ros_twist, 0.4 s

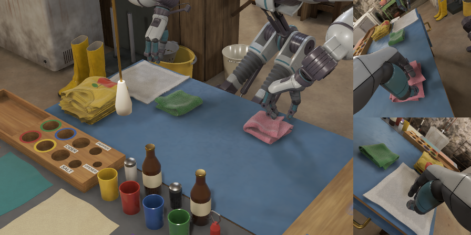R 608 4 881, 1 0 -100, 94 35 1, 10, tips 21 43 153, 29 74 154, 6 73 154. L 511 589 855, -4 4 -100, -43 90 5, 28, tips 21 -34 153, 30 -82 154, 6 -82 154. Base. Camera 1669 1528 1805, -50 -67 -55, -79 61 -3

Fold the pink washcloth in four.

right_twist: {linear: {x: 0.000, y: 0.000, z: 0.000}, angular: {x: 0.00, y: 0.00, z: 0.00}}
right_gripper: {position: 0.010}
right_thumb: {thumb_x: 0.000, thumb_y: 0.000, thumb_z: 0.000}
right_index: {index_x: 0.000, index_y: 0.000, index_z: 0.000}
right_middle: {middle_x: 0.000, middle_y: 0.000, middle_z: 0.000}
left_twist: {linear: {x: -0.004, y: -0.004, z: -0.049}, angular: {x: -0.05, y: -0.03, z: 0.00}}
left_gripper: {position: 0.028}
left_thumb: {thumb_x: 0.000, thumb_y: 0.000, thumb_z: 0.000}
left_index: {index_x: 0.000, index_y: 0.000, index_z: 0.000}
left_middle: {middle_x: 0.000, middle_y: 0.000, middle_z: 0.000}
cmd_vel: {linear: {x: 0.000, y: 0.000}, angular: {z: 0.000}}
